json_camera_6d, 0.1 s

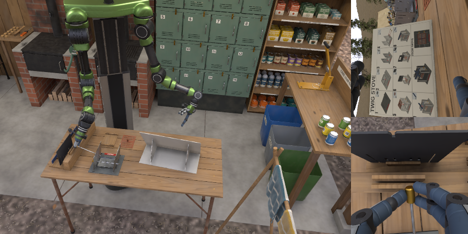R -695 197 1972, -45 66 61, 11 -63 77, 7, tips 0 -11 144, 12 13 146, -12 13 146. L 49 16 2191, -61 65 -45, 10 63 77, 126, tips 0 75 145, 12 -74 147, -12 -74 147. Base. Camera 1565, 4 -77 -64
{"right": {"position": [-0.695, 0.197, 1.972], "rotation": [-0.888, -0.409, -0.212, 0.109, -0.633, 0.766], "gripper": 0.007, "thumb": [0.000, -0.011, 0.144], "index": [0.012, 0.013, 0.146], "middle": [-0.012, 0.013, 0.146]}, "left": {"position": [0.049, 0.016, 2.191], "rotation": [-0.788, -0.421, 0.449, 0.105, 0.627, 0.772], "gripper": 0.126, "thumb": [0.000, 0.075, 0.145], "index": [0.012, -0.074, 0.147], "middle": [-0.012, -0.074, 0.147]}, "base": [0.000, 0.000, 0.000]}

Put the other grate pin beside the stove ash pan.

{"right": {"position": [-0.674, 0.210, 1.979], "rotation": [-0.899, -0.391, -0.195, 0.109, -0.632, 0.767], "gripper": 0.000, "thumb": [0.000, 0.008, 0.135], "index": [0.012, -0.007, 0.137], "middle": [-0.012, -0.009, 0.135]}, "left": {"position": [0.049, 0.016, 2.191], "rotation": [-0.788, -0.421, 0.449, 0.104, 0.627, 0.772], "gripper": 0.126, "thumb": [0.000, 0.075, 0.145], "index": [0.012, -0.074, 0.147], "middle": [-0.012, -0.074, 0.147]}, "base": [0.000, 0.000, 0.000]}
